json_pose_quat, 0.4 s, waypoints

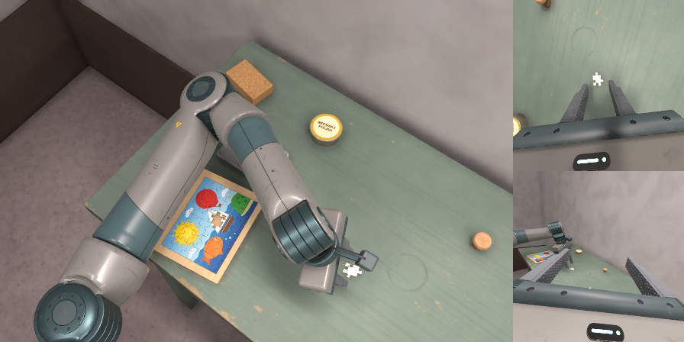R 659 -112 321, 6 100 -7, 100 -6 4, 128. L 518 304 44, 34 6 -94, -36 -91 -19, 46. Camera 354 32 995, 3 46 -89, 99 -12 -3
{"right": {"position": [0.659, -0.112, 0.321], "rotation": [0.456, -0.523, -0.512, -0.507], "gripper": 0.128}, "left": {"position": [0.518, 0.304, 0.044], "rotation": [0.062, -0.965, 0.197, -0.164], "gripper": 0.046}}

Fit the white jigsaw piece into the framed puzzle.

{"right": {"position": [0.659, -0.112, 0.322]}, "left": {"position": [0.520, 0.303, 0.043], "rotation": [0.062, -0.962, 0.203, -0.171]}}
